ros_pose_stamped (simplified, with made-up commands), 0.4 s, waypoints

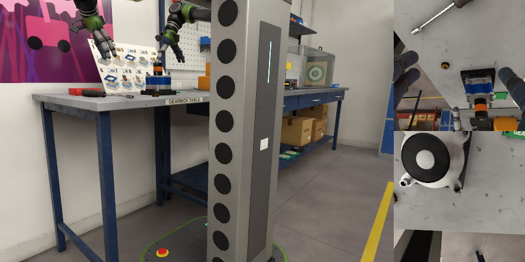R 382 -118 991, 13 -9 -99, 25 -96 12, 126, tips 0 -103 127, 12 100 130, -12 102 129. L 400 182 1012, -10 -36 -93, 97 -26 0, 96, tips 0 57 145, 12 -56 147, -12 -56 147. Base. Camera -521 670 918, 67 -72 -20, -73 -68 1
right_pose: {position: {x: 0.3817, y: -0.1182, z: 0.9906}, orientation: {x: 0.989, y: 0.129, z: 0.058, w: 0.053}}
right_gripper: {position: 0.1261}
right_thumb: {thumb_x: 0.0000, thumb_y: -0.1028, thumb_z: 0.1269}
right_index: {index_x: 0.0115, index_y: 0.1002, index_z: 0.1300}
right_middle: {middle_x: -0.0115, middle_y: 0.1016, middle_z: 0.1290}
left_pose: {position: {x: 0.4004, y: 0.1822, z: 1.0122}, orientation: {x: 0.779, y: 0.598, z: -0.151, w: 0.116}}
left_gripper: {position: 0.0956}
left_thumb: {thumb_x: 0.0000, thumb_y: 0.0570, thumb_z: 0.1453}
left_index: {index_x: 0.0115, index_y: -0.0558, index_z: 0.1465}
left_middle: {middle_x: -0.0115, middle_y: -0.0557, middle_z: 0.1468}
base: {forward: 0.0000, left: 0.0000, turn_left: 0.000}

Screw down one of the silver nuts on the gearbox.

right_pose: {position: {x: 0.4265, y: -0.0990, z: 1.0282}, orientation: {x: 0.904, y: 0.362, z: 0.217, w: 0.066}}
right_gripper: {position: 0.1257}
right_thumb: {thumb_x: 0.0000, thumb_y: -0.1030, thumb_z: 0.1267}
right_index: {index_x: 0.0115, index_y: 0.1019, index_z: 0.1285}
right_middle: {middle_x: -0.0115, middle_y: 0.1016, middle_z: 0.1289}
left_pose: {position: {x: 0.4005, y: 0.1821, z: 1.0122}, orientation: {x: 0.779, y: 0.598, z: -0.151, w: 0.116}}
left_gripper: {position: 0.0961}
left_thumb: {thumb_x: 0.0000, thumb_y: 0.0567, thumb_z: 0.1452}
left_index: {index_x: 0.0115, index_y: -0.0561, index_z: 0.1465}
left_middle: {middle_x: -0.0115, middle_y: -0.0555, middle_z: 0.1464}
base: {forward: 0.0001, left: 0.0000, turn_left: 0.000}
